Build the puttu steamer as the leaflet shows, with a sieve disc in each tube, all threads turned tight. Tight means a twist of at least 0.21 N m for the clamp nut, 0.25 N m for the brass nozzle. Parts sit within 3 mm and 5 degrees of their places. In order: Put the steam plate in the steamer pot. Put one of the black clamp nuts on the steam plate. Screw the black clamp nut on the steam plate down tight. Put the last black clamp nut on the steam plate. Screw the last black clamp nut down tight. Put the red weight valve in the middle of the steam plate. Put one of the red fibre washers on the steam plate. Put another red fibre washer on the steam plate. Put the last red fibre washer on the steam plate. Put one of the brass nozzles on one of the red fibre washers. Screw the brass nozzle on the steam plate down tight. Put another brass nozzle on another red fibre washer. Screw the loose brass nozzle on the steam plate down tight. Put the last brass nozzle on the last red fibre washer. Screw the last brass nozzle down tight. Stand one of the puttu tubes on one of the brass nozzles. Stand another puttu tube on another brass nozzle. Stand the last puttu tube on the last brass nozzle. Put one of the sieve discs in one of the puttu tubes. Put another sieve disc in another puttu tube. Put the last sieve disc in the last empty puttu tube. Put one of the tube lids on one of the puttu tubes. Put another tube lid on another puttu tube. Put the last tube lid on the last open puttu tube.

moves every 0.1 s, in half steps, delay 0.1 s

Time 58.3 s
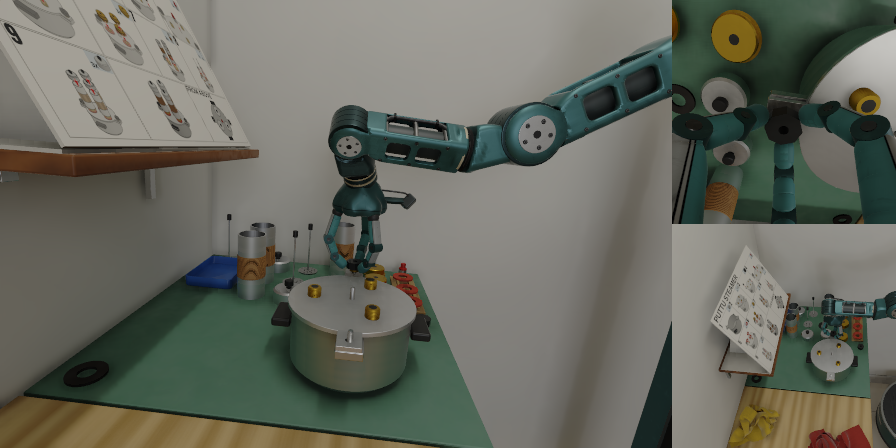C514 R513555402500600500467500406031t500476652i521512652m480511652e573496385

R504500499500390500500i503501499
R502500500500386500500
R502500502500386500500t500499500m498501500
R500502502500386500500t500502501i499499501m502499501
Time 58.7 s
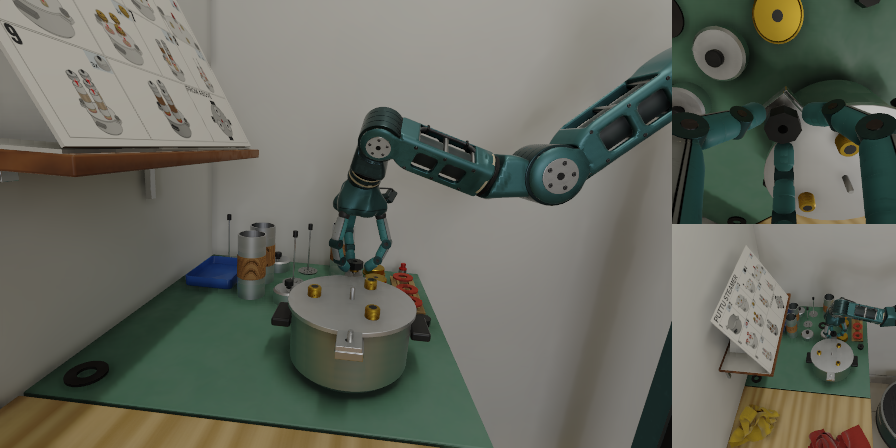C514 R513555402500600500544499410036t500474652i523513652m478513652e585510385

R500502502500386502500t500504500i497499501m504498500
R500500502500394502500t500504500
R502500502500430502500t500505500i496498500m504498500
R500500500500470500500t500501500i499499500m501499500
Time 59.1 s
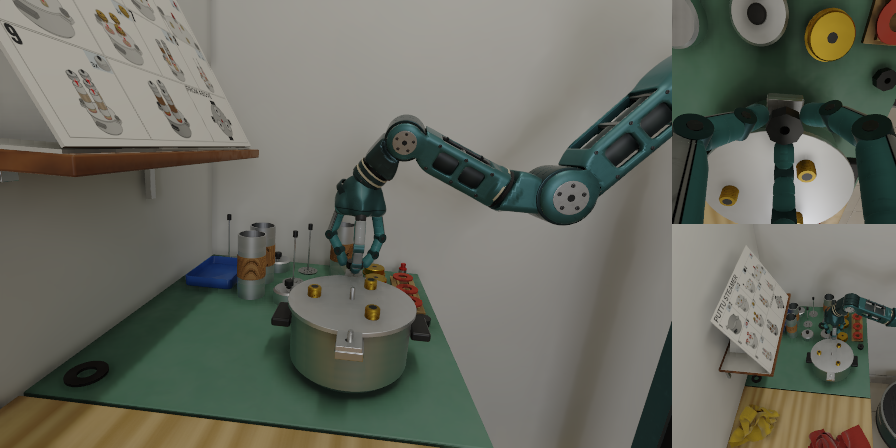C514 R513555402500600500590500456030t500477652i521512653m480511653e592516388

Rt500503498i494497497m506497497
R500502500500510500500t500507496i489494494m511494494
R500502500500548500500t500508496i489493494m511494494
R500500500500586500500i490494495m510494495
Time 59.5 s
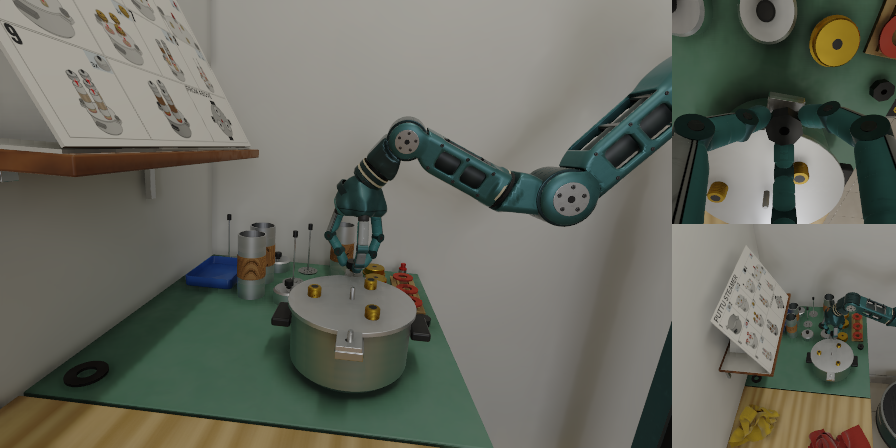C514 R513556402500600500587500450026t500479651i519511651m482510652e592516388

R500498500500608500500
R500498500500614500500t500509497i489493495m511493495
R500498500500616500500t500510496i487493494m513492493
R500498500500616500500t500511495i486492493m514491492
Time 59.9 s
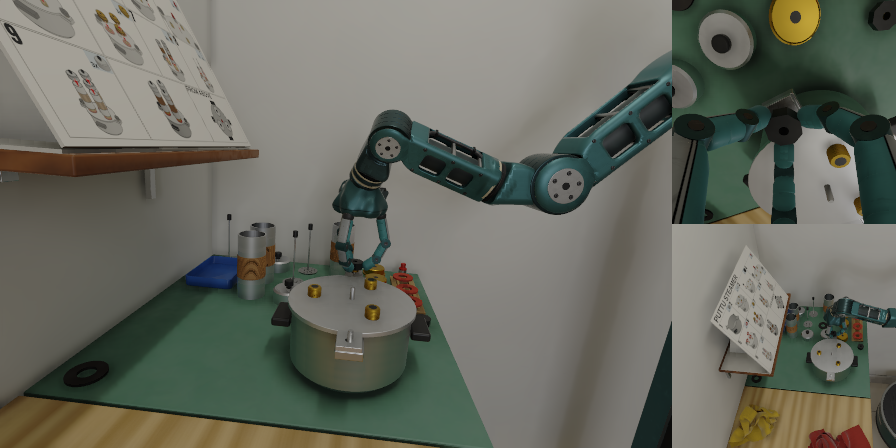C514 R513556402500600499527500404025t500479651i519511651m482510652e583508385

R500498500502616500500
R500498500502608498500t500508497i490494496m511493495
R500498500500570498500t500503499i497498499m504498499
R502498500500528500500t500499500i501500500m499500500
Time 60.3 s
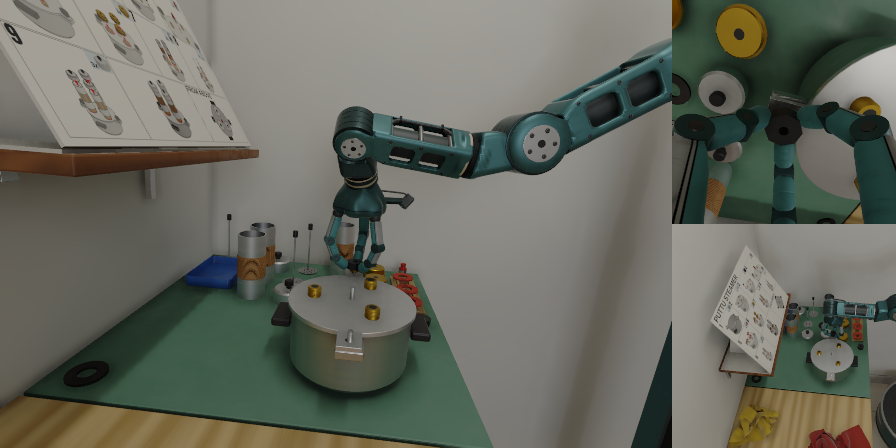C514 R513556402500600500458500409026t500479652i519511652m482510652e571494385

Rt500499500i501501500m499501500
R502500500500490500500t500498500i501501500m498501500
R500500500500454500500t500498500i502501500
R500500498500414500500t500497500i502501500m498501500
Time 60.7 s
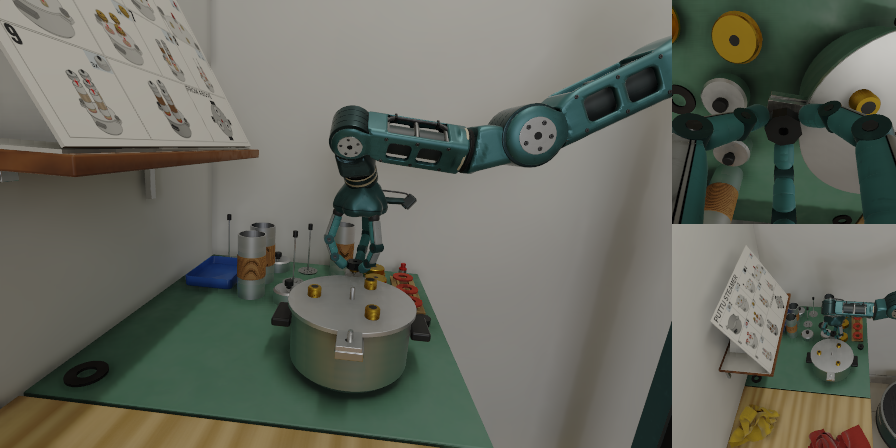C514 R513555402500600500467500405031t500476652i521512652m480512652e573497385

R502500500500390500500
R500500500500386500500
R502500502500386500500m498501500
R500500502500386500500t500501501i499499501m502499501
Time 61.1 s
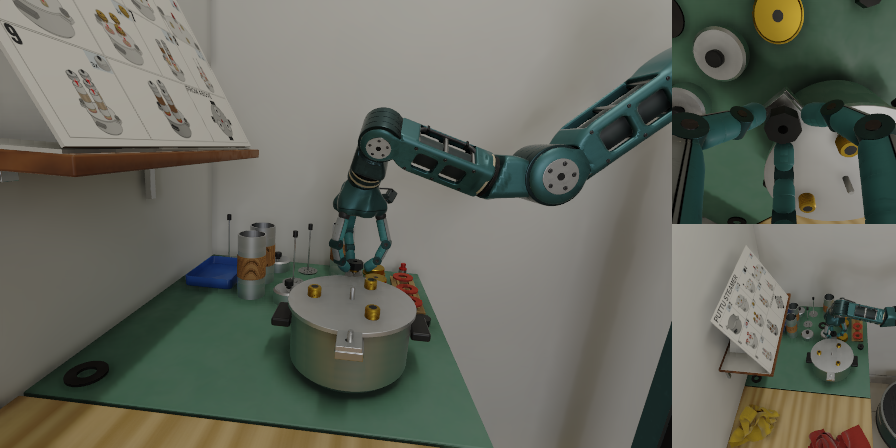C514 R513555402500600500544500410034t500474652i522513652m478513652e585510385

R500502502500386500500t500503501i497498501m504498501
R500500502500394502500t500504500m504498500
R500500502500430502500t500505500i496498500m504498500
R500500502500470502500t500503499i496497498m505497498
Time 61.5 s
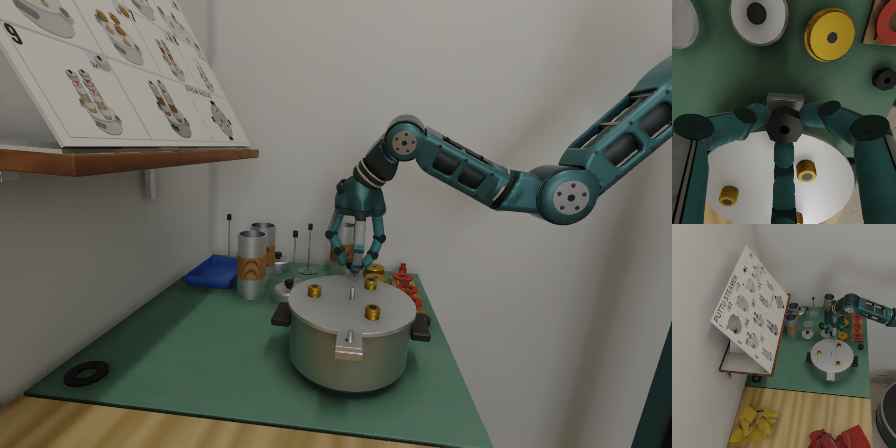C514 R513555402500600501591500459029t500478652i520512653m481511653e592516389

R500502500498494500500t500507497i490494495m511494495
R500502500498508500500t500511495i484491491m516491491
R500500500500546498500
R500500500500586498500t500511495i484491492m516491491
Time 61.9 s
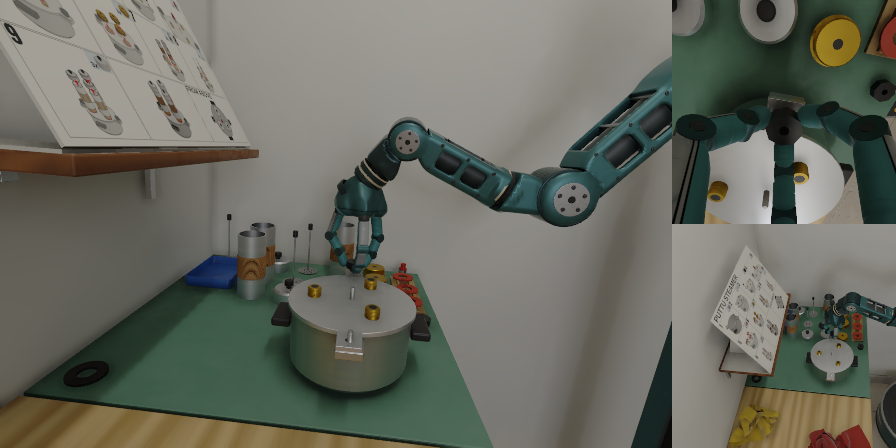C514 R513556402500600500587500451025t500479652i519511652m483510652e592516388

R500500500500610500500t500507497i490494496m511494495
R500500500502614500500t500508496i488493494m512493494
R500498500502616500500t500510496i486492494m514492493
R500498500500616500500t500511495i485491492m515491492
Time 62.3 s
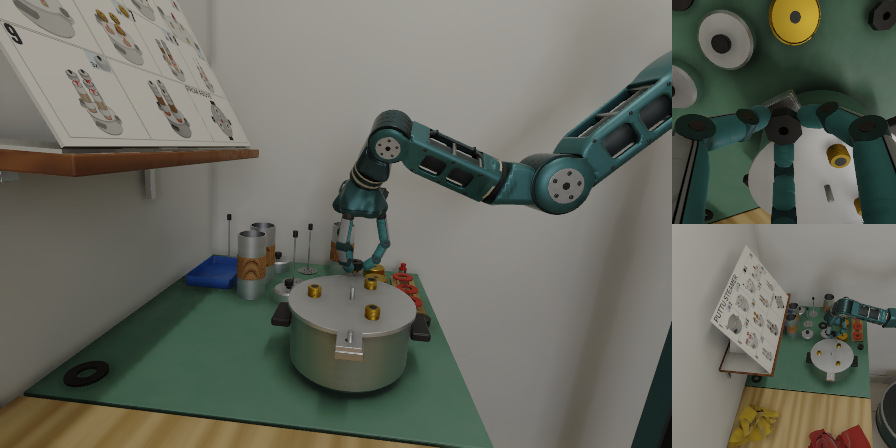C514 R513556402500600500526500404025t500479652i519511652m483510652e583508384

R500498500500616500500
R500498500500606498500
R500498500502568498500
R502498500502528500500
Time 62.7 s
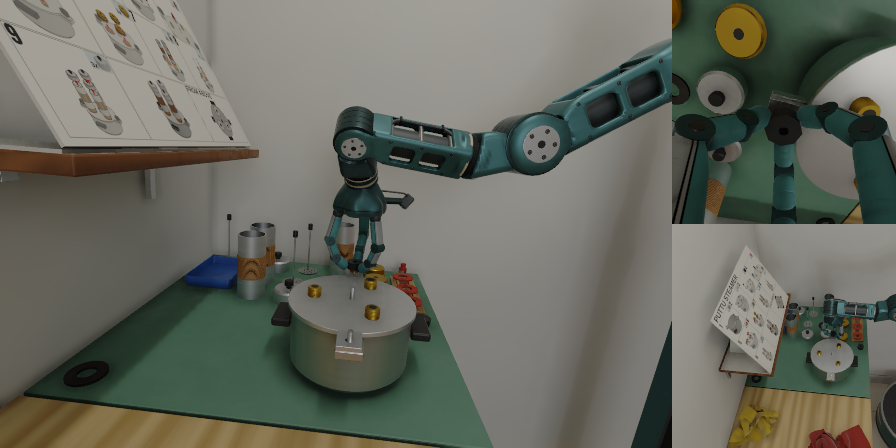C514 R513556402500600500458500409025t500479652i518511652m483510652e571494385

Rt500509496i488493494m513492493
Rt500507497i491494496m510494495
Rt500505498i493496497m508495496
Rt500502499i497498499m503498499
R500498500498500500500t500499500i500500499m499500500
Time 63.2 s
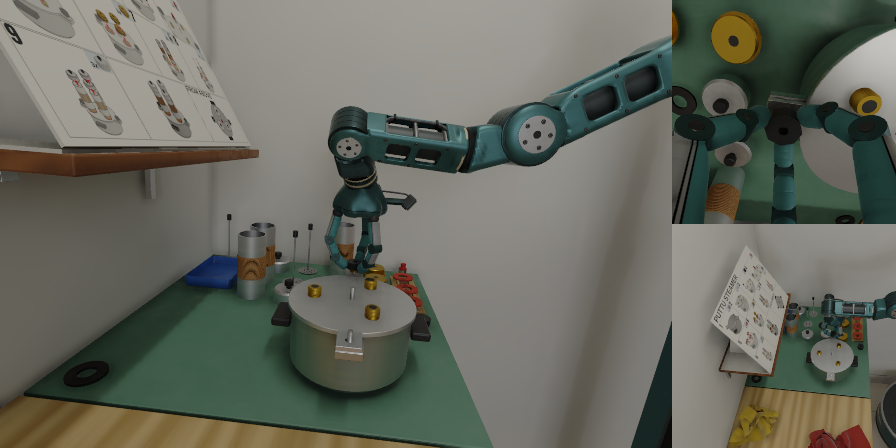C514 R513556402500600501456501410026t500478652i519511652m482510652e571494385

Rt500499500i501500500
R500500500500492500500t500498500i501501500m499501500
R500500500500454500500t500498500i502501500m498501500
R500500498500412500500t500496500i503502500m497502500
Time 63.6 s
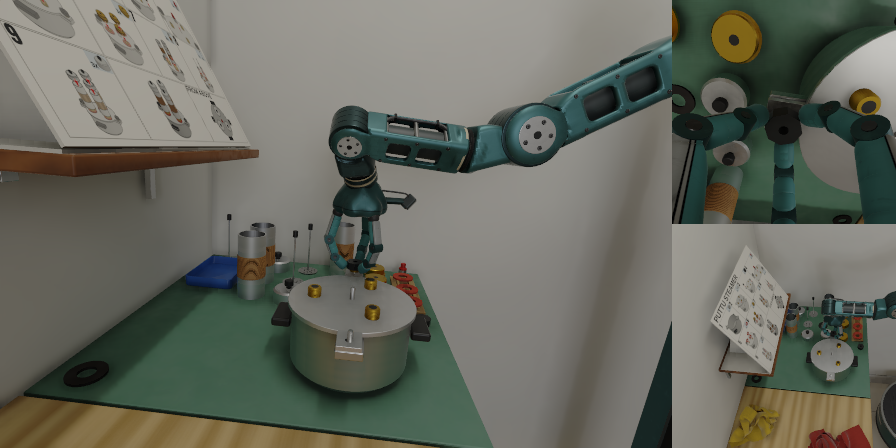C514 R513555402500600500467500405031t500476652i521512652m480511653e573496385

R502500500500390500500i503502500
R502500500500386500500
R502500502500386500500m497502500
R502500502500384502500t500502501i498499500m503498500
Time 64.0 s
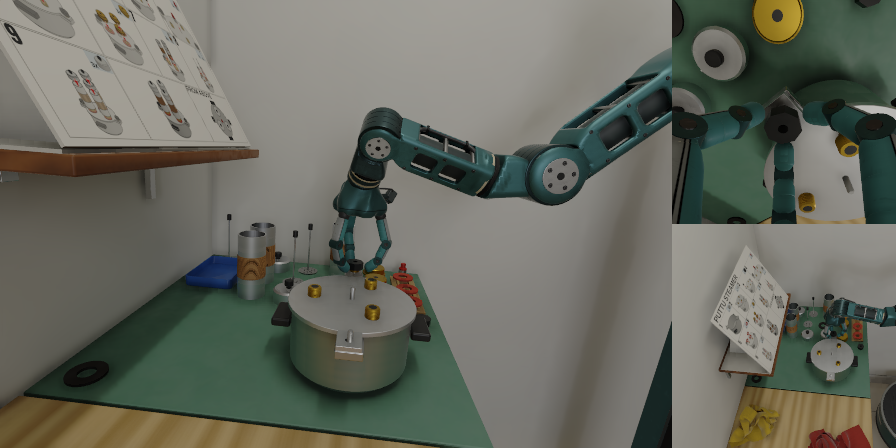C514 R513555402501600500544499410037t500473652i524514652m478513653e585510385

R502502502500386502500t500504501i496498500m505497500
R500502502500394502500m505497500
R500500502500430500500t500506500i496497500m504498500
Rt500502499i498499499m502499499
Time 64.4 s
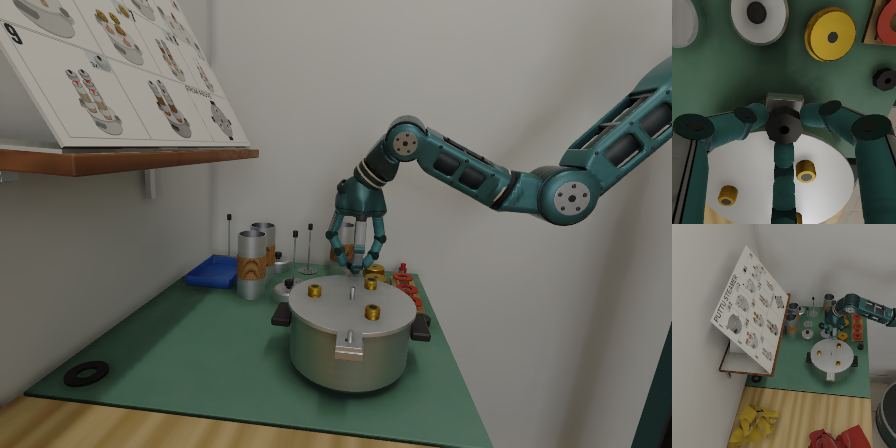C514 R513555402500600500591500460029t500477653i521512653m481511653e592516389

Rt500506497i493496496m508495496
R500500500500508500500t500510495i487493493m514492492
R500500500500546500500t500512494i484491492m516490491
R500500500500586500500t500512495
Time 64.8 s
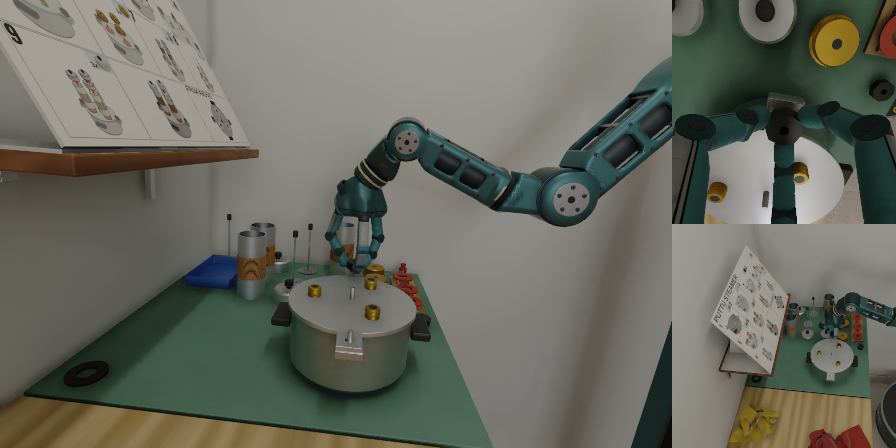C514 R513556402500600500587500451025t500479652i519511651m483510652e592516388

R500498500500610500500t500508497i490494496m511494495
R500498500500614500500t500509496i489494495m512493494
R500498500502616500500t500511496i488493494m514492493
R500498500502616500500t500512495i486492493m516491492
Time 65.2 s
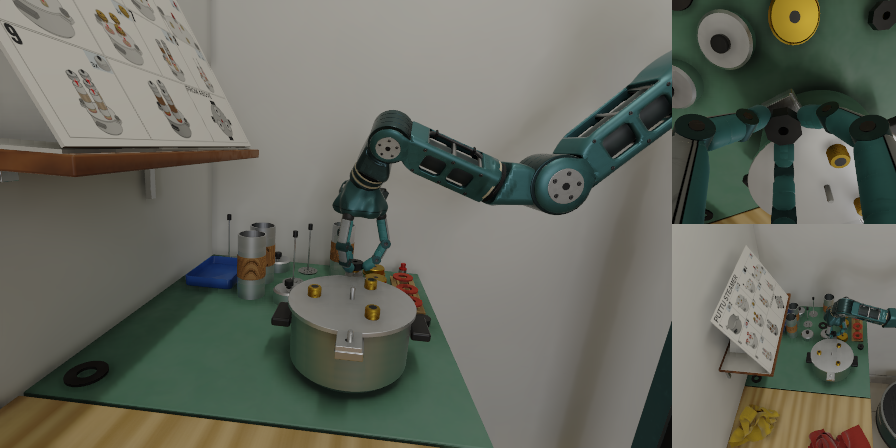C514 R513556402500600500526500404025t500479652i519511652m483510652e583508384

R500498500500614500500
R500498500500608500500t500509496i489494495m512493494
R500498500500572498500t500503499i496498499m504498499
Rt500499500i501500500m499500500
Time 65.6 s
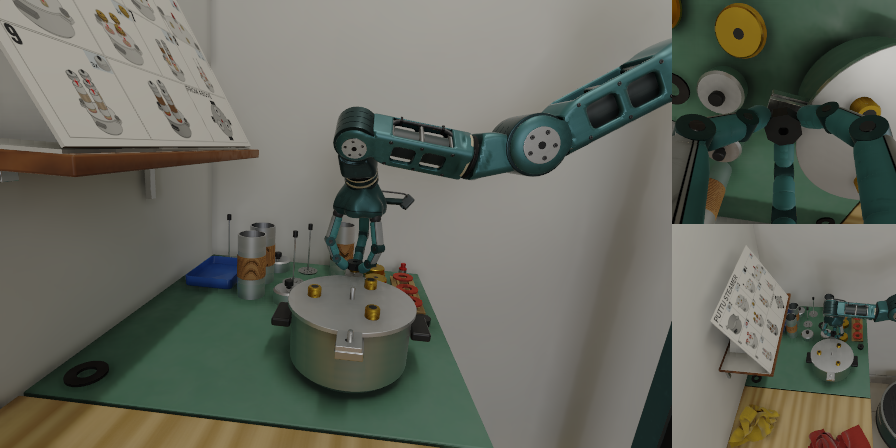C514 R513556402500600500458500409026t500478652i519511652m483510652e572494385

R502498500500504500500t500499500i501501500m499501500
R502498500500490500500t500498500i502501500m498501500
R500500500500452500500t500498500
R500500498500412500500t500496500i503502500m497502499
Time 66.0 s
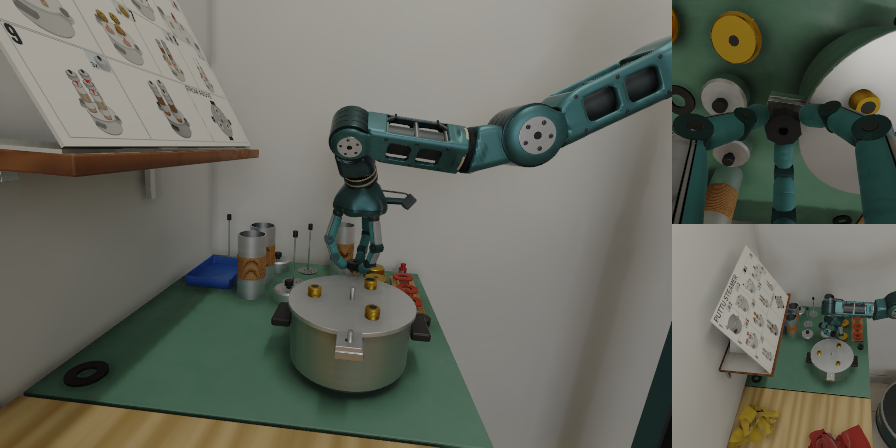C514 R513555402500600500468500405031t500476652i521512652m480511653e573496385

R502502500500390500500
R502500500500386500500i501501500
R502500502500386500500i501501500m497502500
R500500502500386502500t500502500i498499500m501499500
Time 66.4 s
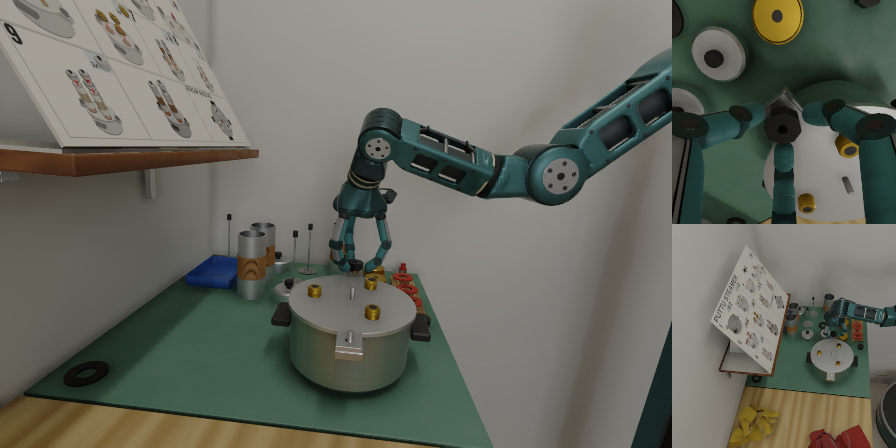C514 R513555402501600500544499410037t500473652i523513652m477513652e585510385

R500500502500386502500t500504500i497498500m503498500
R500500502500394502500t500504500
R500500502500430500500t500504500i497498500
R500502502500470500500t500504500i499500500m503498500
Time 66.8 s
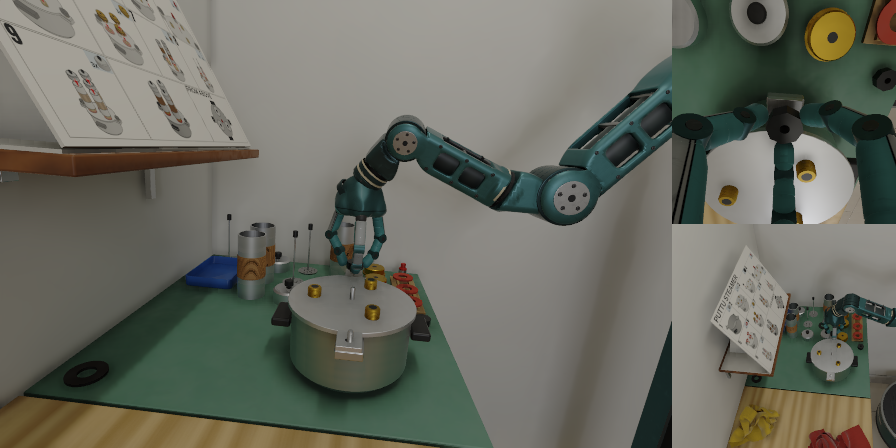C514 R513555402500600501591500459030t500477652i521512652m480511652e592516389

Rt500502499i497498499m502499499
R500502500498510500500t500504498i493496497m506497498
R502500500498548500500t500507497i489494495m509495496
R500500498500586500500t500507497i489494495m509495496
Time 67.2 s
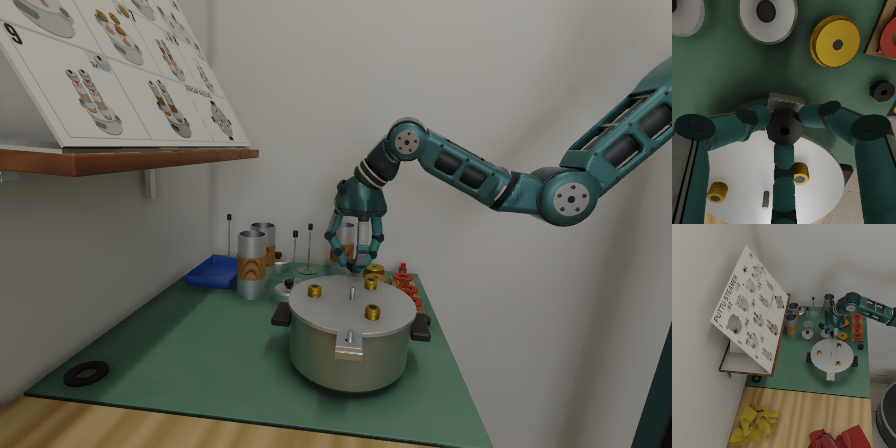C514 R513556402500600499587500451027t500479652i519511652m482511651e592516388

R500500498502608500500t500508497i489494495m510494495
R500500498502614500500t500509496i488493494m511494494
R500500498500616500500t500510495i487492493m512493493
R500498498500616498500t500511495i486492493m513493493
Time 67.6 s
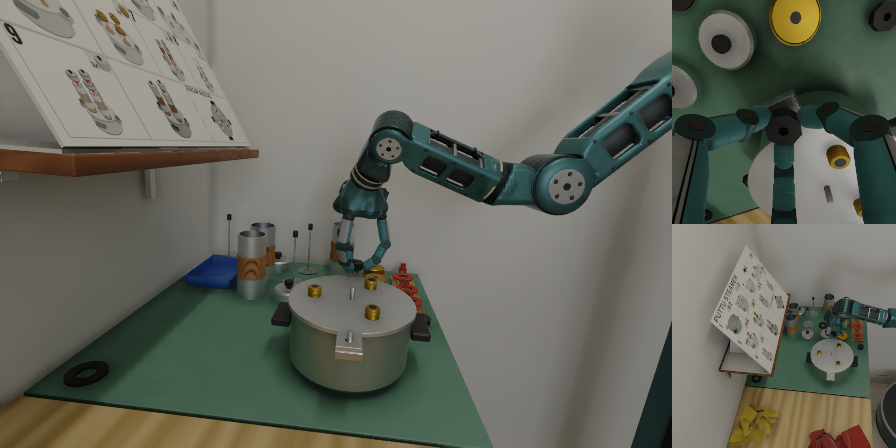C514 R513556402499600500527500404025t500479651i519511651m482510651e584509384

R500498500500616498500
R500498500502608498500
R500498500502570498500
R500498500502530498500
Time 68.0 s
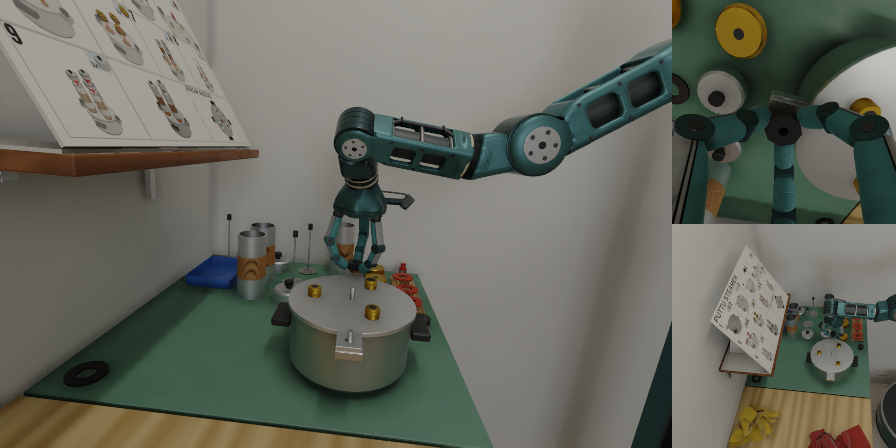C514 R513556402500600500459500409025t500479651i518511651m483510651e572494385

R502498500500506500500t500509497i489493495m510494496
Rt500507497i492495496m507495497
Ri492495496
R500498500t500505498i494496497m506496497
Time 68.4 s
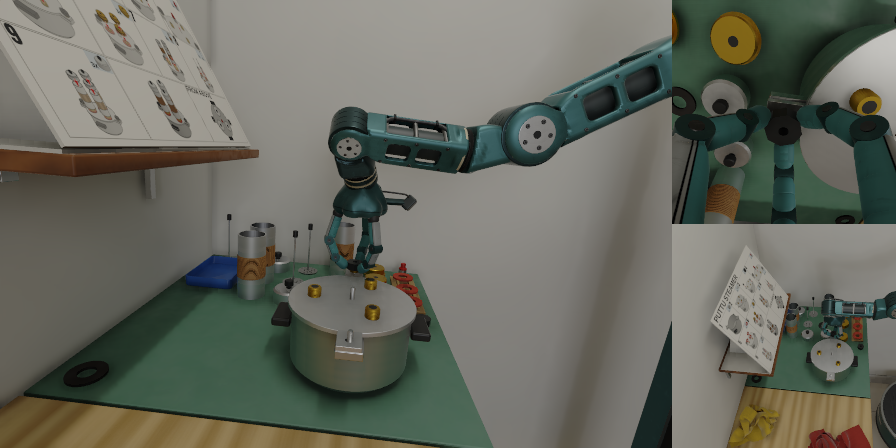C514 R513556402500600501456500410026t500479652i519511651m482510651e571494385

Rt500502499i498498499m502499499
Rt500499500i501500500m499500500
Rt500499500
R500500500500492500500t500498500i501501500m499501500
R500500500500454500500t500498500i502501500m498501500
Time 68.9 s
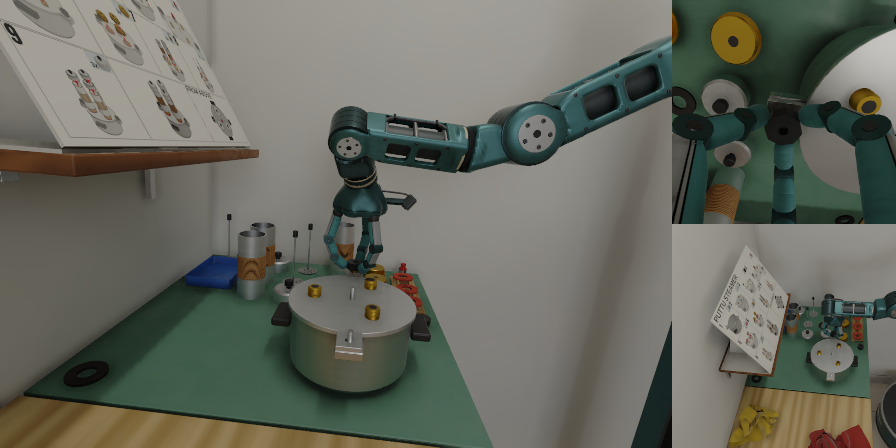C514 R513556402500600500458500409030t500477652i520512652m481511652e571494385

R500500498498414500500t500497500i502501500m498501500
R502500500500390500500i502501500m498501500
R502500502500386500500
R502502502500384500500t500499500m498501500
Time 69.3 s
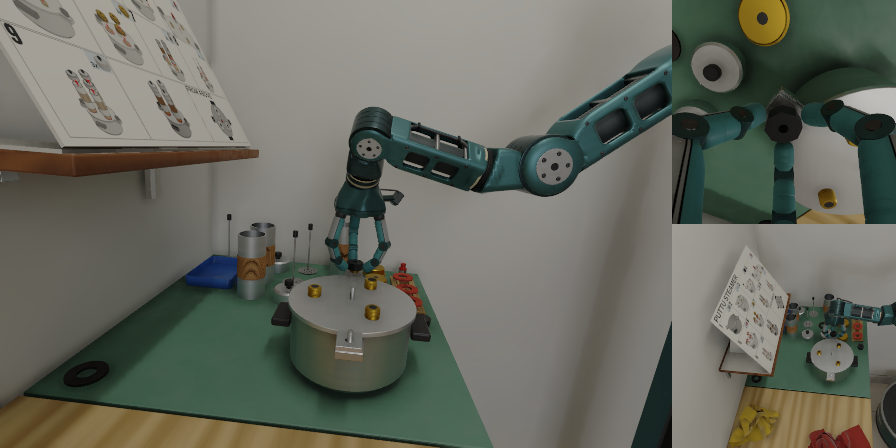C514 R513556402500600500525500403035t500474652i523513652m479512652e583508384

R500500502500384502500t500501501i499499501m501500501
R500500502500386502500t500504501i497498501m503499501
R502500502500394502500
R500500500500430500500t500505500i495497500m504498500
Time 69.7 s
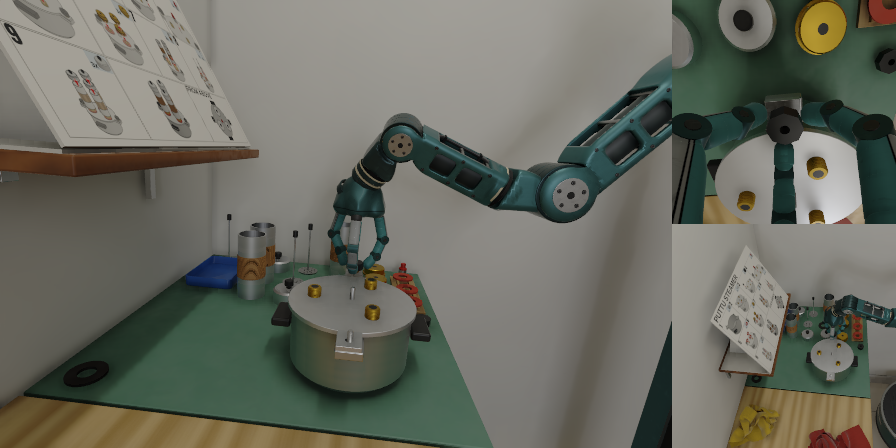C514 R513556402500600500587500451031t500477653i521512653m480512653e592516388

R500502500500472500500t500503499i496498499m503498499
Rt500507497i490494495m508495496
R500502500500508500500t500509496i487493494m511494495
R500500500500546500500t500508496i488493494
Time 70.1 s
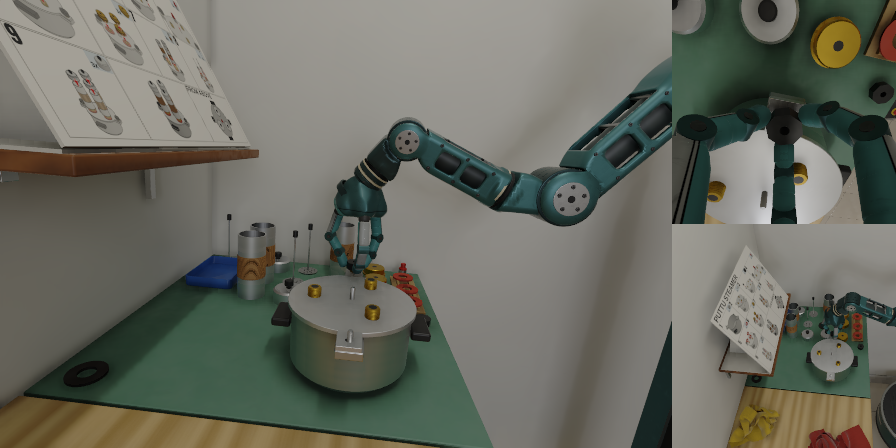C514 R513556402500600500592500460026t500479652i519511653m482510652e593516389

R500500500500586500500
R500500500500610500500
R500500500500616500500t500509496i487493493m511494494
R500498498502616500500t500510496i486492493m513493494
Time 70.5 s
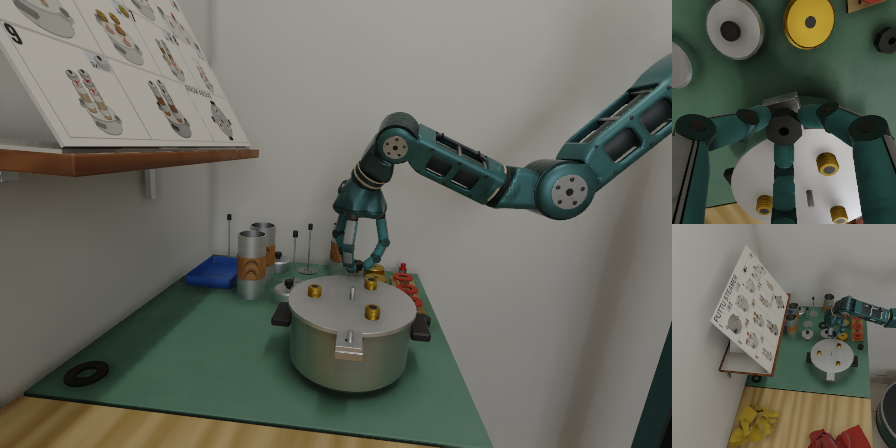C514 R513556402500600499546500411026t500479652i519511652m482510652e586511385

R500498498502616500500t500512495i484491492m514492492
R500498498500614500500
R500498500500608500500t500509496i488493494m511494495
R500498500500570498500t500503499i496498499m504498499
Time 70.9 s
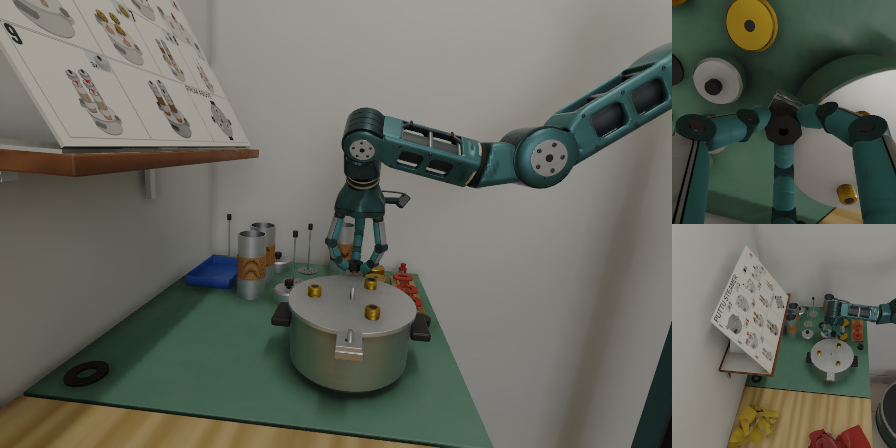C514 R513556402499600500468500405025t500479652i519511652m483510651e574497384

R500498500500528498500t500499500i501500500m499500500
R500498500500504500500t500498500i501501500m499501500
R500498500500492500500t500498500i501501500m498501500
R500500498500454500500t500498500i502501500m498501500
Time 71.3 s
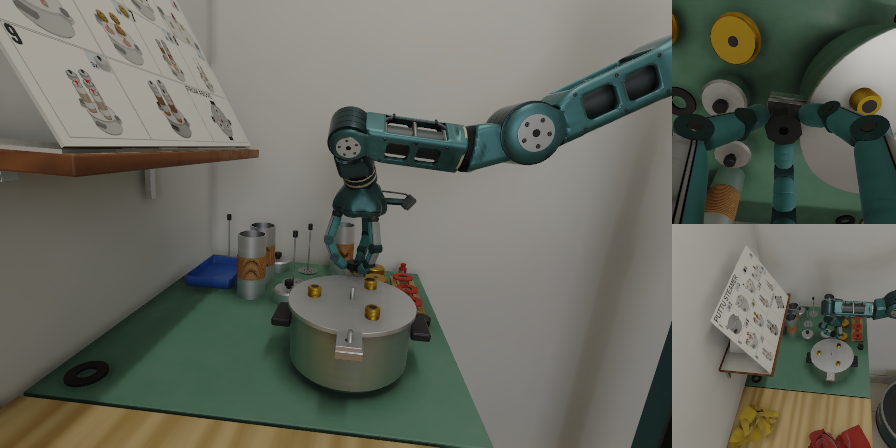C514 R513556402500600500458500409030t500477652i521512653m481511652e571494385

R500500498498412500500t500496500i503502500m497502500
R502502500500390500500
R502500502500384502500
R502500502500384502500m498501500
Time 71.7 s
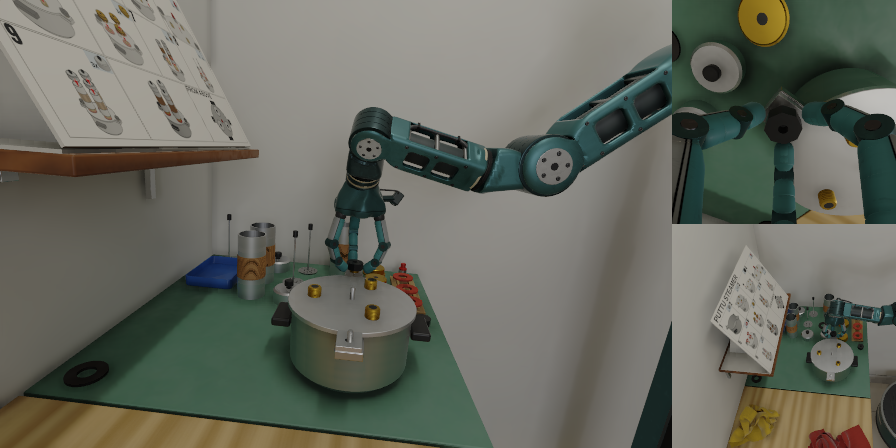C514 R513556402500600500526500403037t500473652i523513653m478513652e583508384

R502500502500384500500t500502500i497498500m502499500
R500500502500386500500t500504500i495497500m504498500
R500500502500394502500
R500500502500430502500t500504500i496498500m504498500
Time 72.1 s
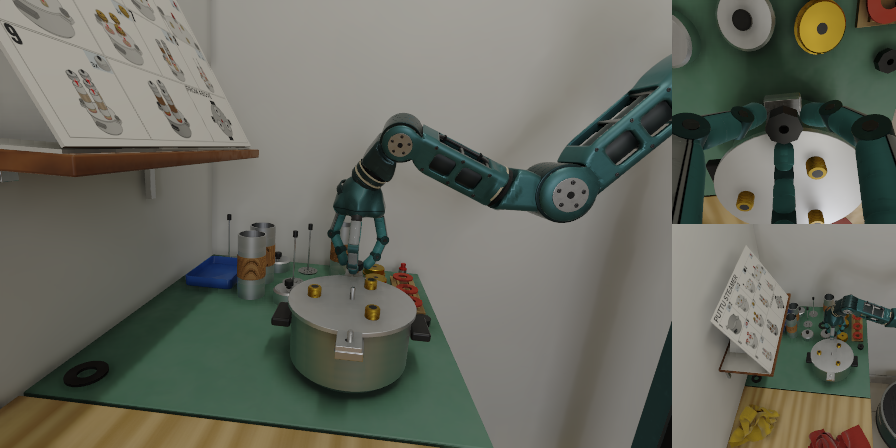C514 R513556402500600500587500451030t500476652i520512653m480511652e592516388

Rt500504500i499500499
R498502500t500502499i495497497m503498498
R500502500500508500500t500505498i490494495m508496496
R500502500500546500500t500507497i486492494m511494495
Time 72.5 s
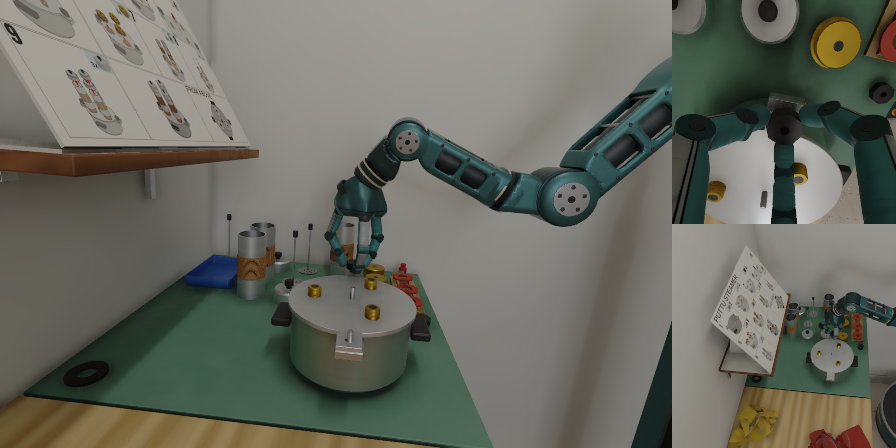C514 R513556402500600500592500460027t500478652i520511652m482511652e593516389

R500500500500586500500t500507497m511494495
R500500498500610500500t500507497
R498500498500616500500t500509496i487492494m512493494
R498500498500616500500t500510496i485492493m514492493
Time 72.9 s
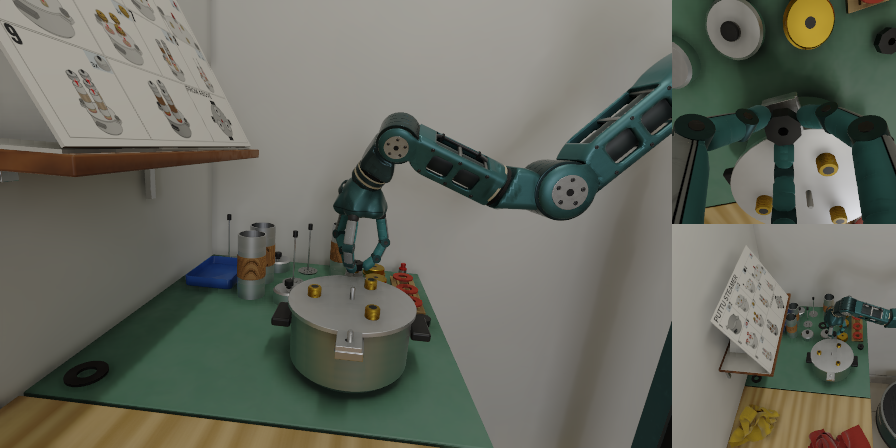C514 R513556402500600499546500411026t500479652i519511652m482510652e586511385

R498500500502616498500t500510495i484491492m514492492
R498500498502616498500
R500498500502610498500
R500498500502572500500
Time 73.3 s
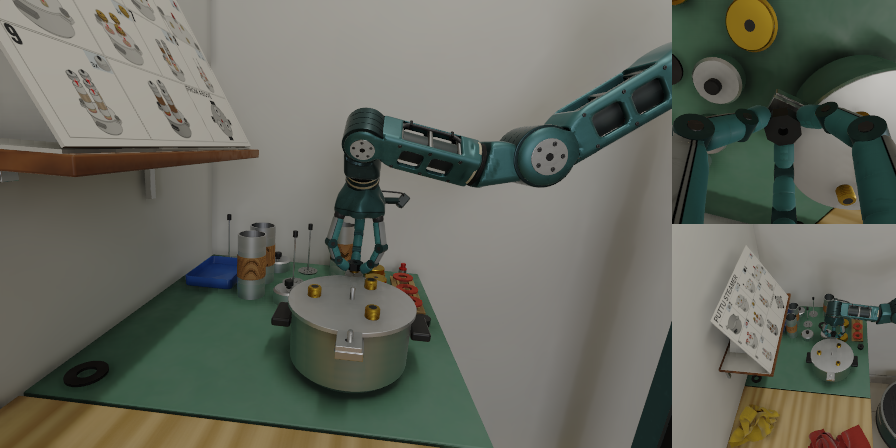C514 R513556402500600500468500405025t500478651i518510652m483510651e574497384

hold
hold
R502498502t500509496i487493494m511494495
Rt500507497i490494495m508495496
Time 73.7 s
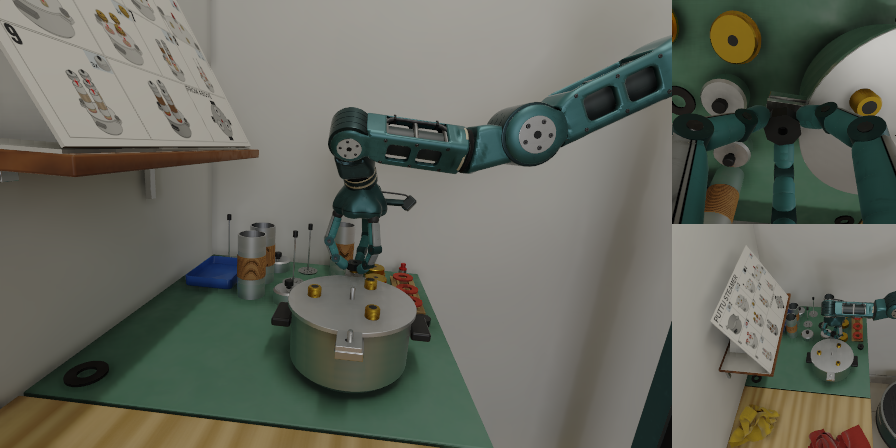C514 R513556402500600501457501410025t500478651i518510652m483510651e571494385

Rt500508497i489494495m509494496
R502498502500502500500t500506498i491495496m508495497
R500498500t500502499i497498499m503498499
Rt500499500i501500500m500500499
Rt500499500m499500500
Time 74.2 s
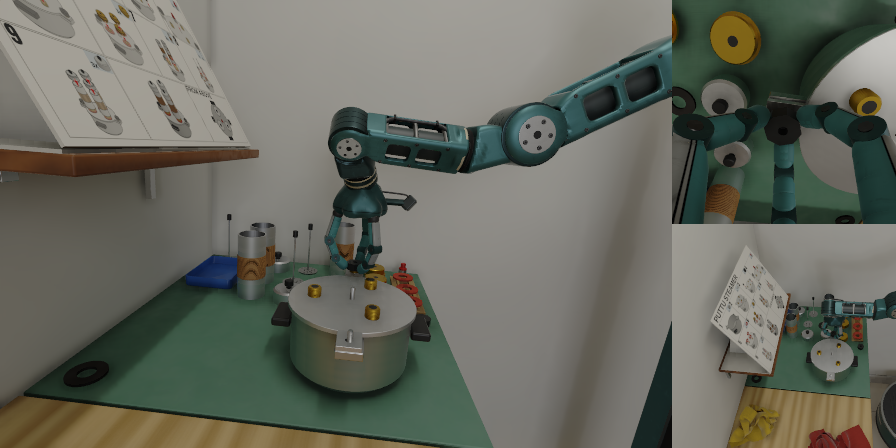C514 R513556402500600501456501410027t500477652i519511652m482510652e571493385

R500500500500490500500t500498500i501501500m498501500
R500500500498454500500t500498500i502501500m498501500
R500500500498412500500t500497500i502501500m497501500
R502500500500390500500i502501499
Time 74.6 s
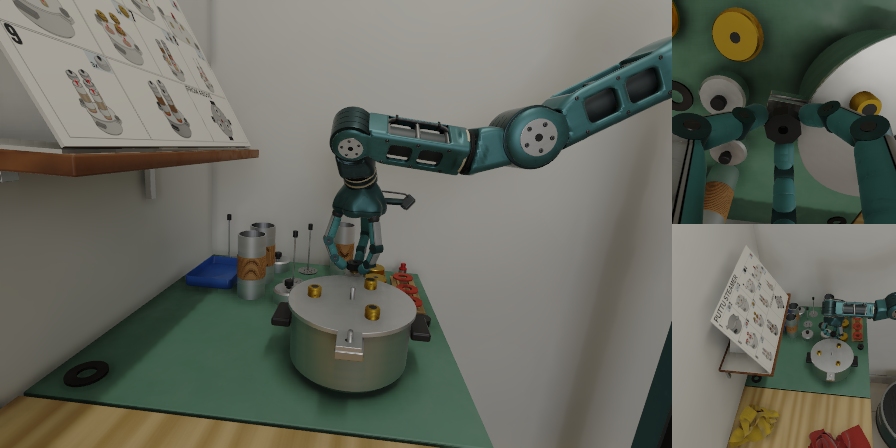C514 R513556402500600500476500403032t500475652i521512653m480511652e576501384

R502500500502384500500
R502500502500384500500i502501500m498501500
R502502502500384500500t500501501i498499501m501499501
R502502502500386502500t500503501i497498501m503498501
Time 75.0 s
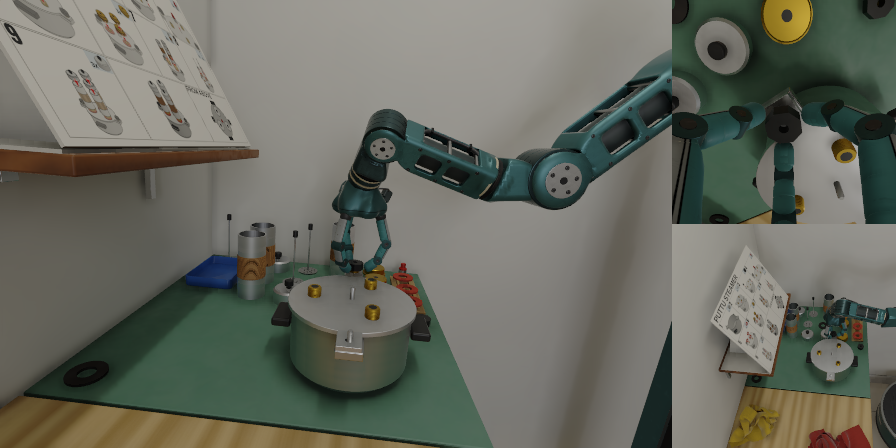C514 R513556402500600500554499416036t500473652i523513652m478513652e588513386

R500500502500394502500t500504501i496498500
R500500502500430502500t500505500i496497500m504498500
R500500502500470500500t500502499i497498499m502499499
Rt500505497i491495496m507496496
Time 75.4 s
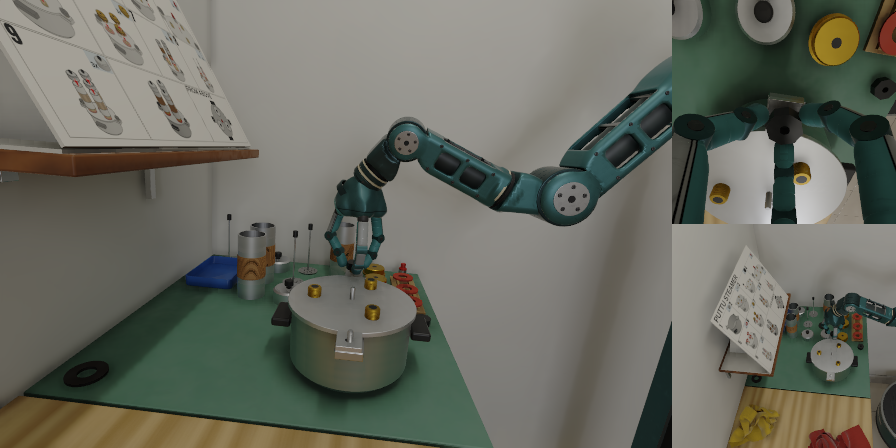C514 R513556402499600501593501463029t500478653i520512653m481511653e593516389

R500502500500510500500t500508496i487493493m512493494
R500500500500546500500i488493494m511494495
R500500498498586500500i488493494m511493495
R498500498500610500500i489494495m510494495
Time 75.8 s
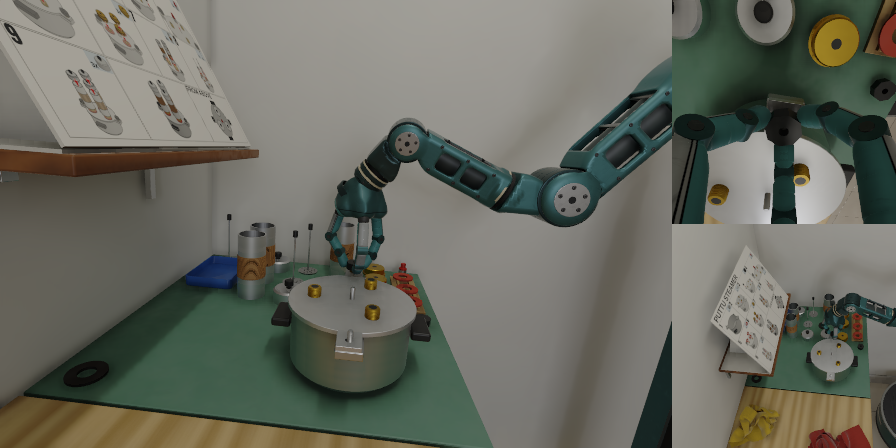C514 R513556402500600500584500445026t500478651i519511652m482510652e591515387

R500500498502616500500t500508497i487493494m511493494
R500498498502618500500t500509496i486492493m513492493
R498498500500618500500t500511496i484491492m514491493
R498498500500616498500
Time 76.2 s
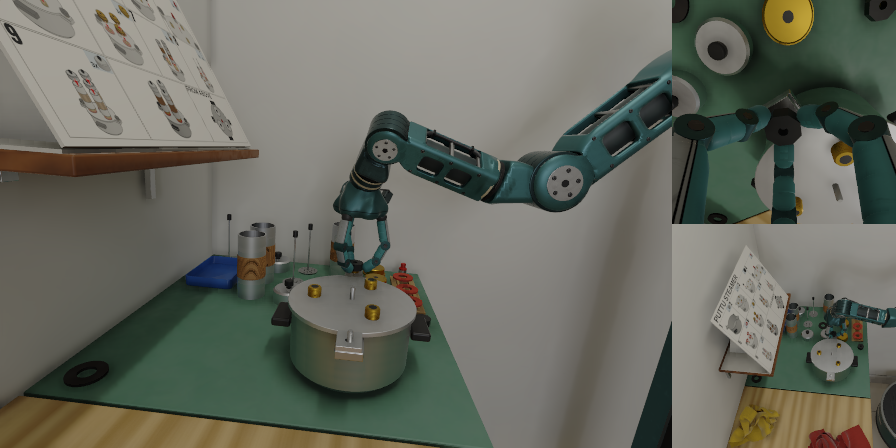C514 R513556402499600500517500401025t500478651i519511652m483510652e580505384

R500498500500608498500t500508497i488493495m511494495
R500498500502572498500t500503499i496498499m504498499
Rt500499500i501500500m499500500
Rt500498500i501501500m499501500
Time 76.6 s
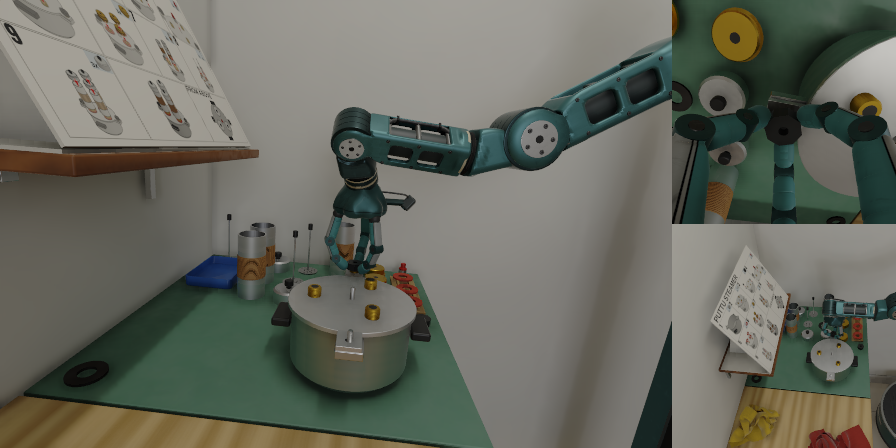C514 R513556402500600501457501410027t500478652i519511653m482510652e571493385

R500500500500492500500t500498499i501501499m498501499
R500500500498454500500t500498499i502501499m498501499
R500500500498412500500t500497500i503502500m497502500
R502500500500388500500
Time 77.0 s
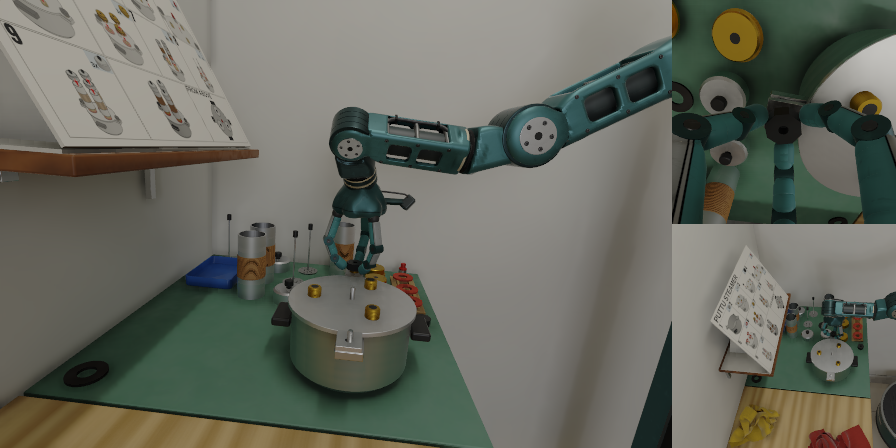C514 R513556402500600500476500403032t500475651i521512652m480511651e576501384

R502500500500384502500m497501500
R502500500500384500500m498501500
R502500502500386500500t500501501i498499500m501499501
R502500502500386502500t500503501i496497500m503498501
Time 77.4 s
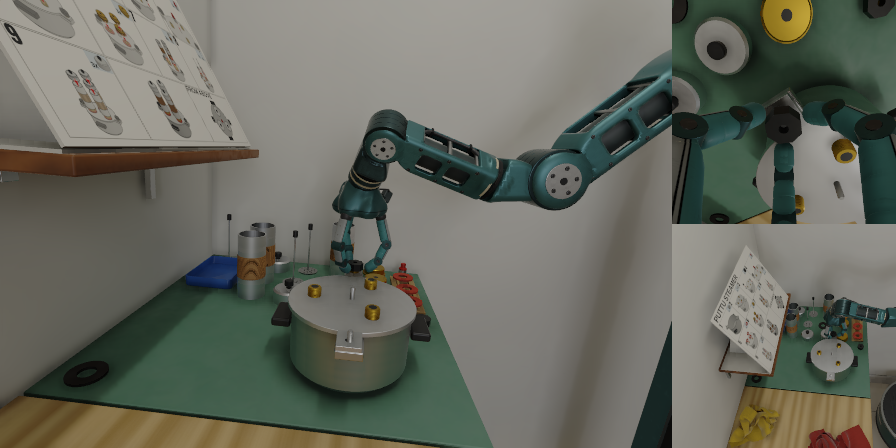C514 R513556402501600500554499416036t500473652i523513652m477513652e588513386

R500502502500392502500t500504501
R500500502500430502500t500505500i496497500m504497500
R500500502500472500500t500502499i497499499m503499499
Rt500505497i492495496m507496496
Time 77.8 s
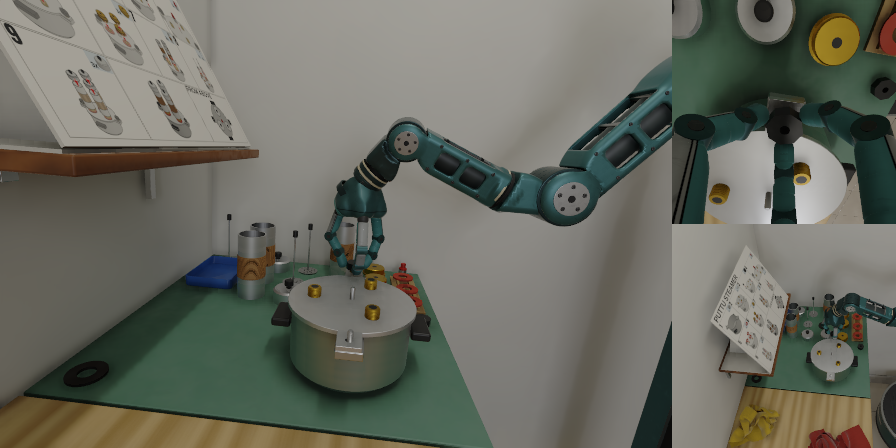C514 R513556402500600500593501462029t500478653i521512653m481511653e593516389

R500502500500508500500t500508496i488493494m511494494
R500500500500546500500
R500500500500586500500
R500500498500610500500t500508497m510494495
